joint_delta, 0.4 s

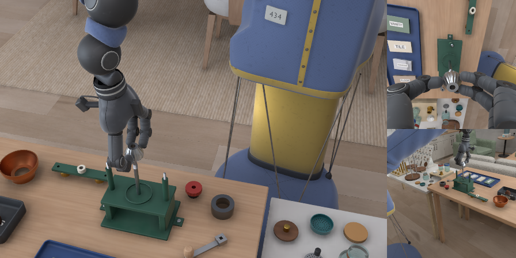R joints 127 35 -120 104 -72 34 -34, 740 -188 216, -9 11 -99, -98 -18 7, 31, tips 0 -28 159, 15 25 160, -15 26 160. Torso joints 526. Camera 1332 227 925, -68 -31 -67, -41 91 0

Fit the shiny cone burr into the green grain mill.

R493501500502504493502485t500514493i500488495m500488495
